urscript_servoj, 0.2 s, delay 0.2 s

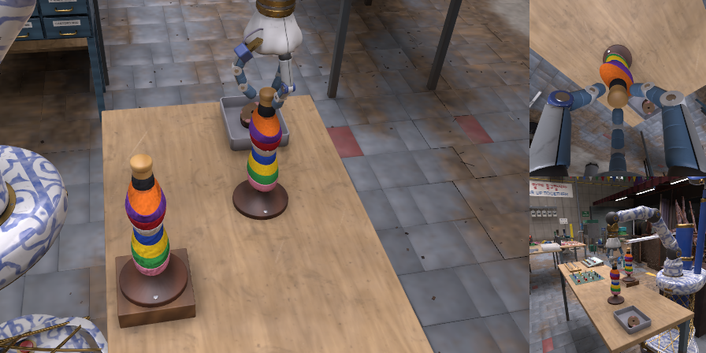R joints 30 30 15 70 -8 82 -100, 547 -179 1055, -1 0 -100, 8 100 0, 40, tips 0 -28 147, 24 14 146, -24 14 147. Torso joints 485. Base. Camera 46 -844 1610, 45 59 -67, 82 -56 6
servoj([0.5186, 0.5185, 0.2663, 1.2232, -0.1328, 1.4240, -1.7515])
rq_move(184)
set_thumb([0.000, -0.028, 0.147])
set_index([0.024, 0.014, 0.146])
set_middle([-0.024, 0.014, 0.147])
set_torso([0.485])
set_base([0.000, 0.000, 0.0000])

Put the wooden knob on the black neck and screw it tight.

servoj([0.5869, 0.5323, 0.3856, 1.2211, -0.2008, 1.4308, -2.3619])
rq_move(235)
set_thumb([0.000, -0.015, 0.146])
set_index([0.013, 0.008, 0.145])
set_middle([-0.013, 0.008, 0.146])
